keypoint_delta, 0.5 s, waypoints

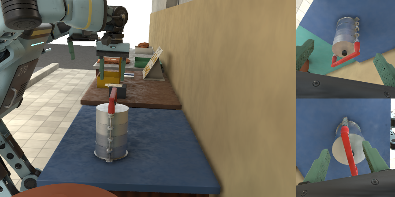R -114 207 1065, 0 100 0, -100 0 -4, 60. L -250 172 1296, 22 92 -32, 83 -1 55, 110. Base. Camera 540, 2 25 97, 100 -6 0

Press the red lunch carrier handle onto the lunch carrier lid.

R501489466500501499500501499 L500500500 B500500500
